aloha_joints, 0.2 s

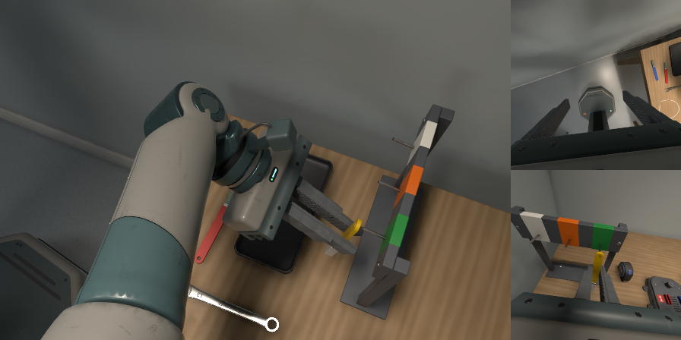R joints 102 78 -122 106 -141 90 117, 522 -733 152, 14 -77 -63, -98 -18 0, 15. L joints 114 8 -83 91 -66 99 -94, 519 -60 411, 0 0 -100, 0 -100 0, 128. Torso joints 761. Camera 323 -740 732, 34 25 -91, 54 -84 -3
[1.991, 0.147, -1.455, 1.584, -1.149, 1.730, -1.645, 1.00, 1.784, 1.359, -2.132, 1.854, -2.469, 1.578, 2.036, 0.12, 0.761]

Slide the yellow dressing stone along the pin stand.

[1.991, 0.147, -1.455, 1.584, -1.149, 1.730, -1.645, 1.00, 1.782, 1.362, -2.130, 1.836, -2.472, 1.562, 2.024, 0.00, 0.761]
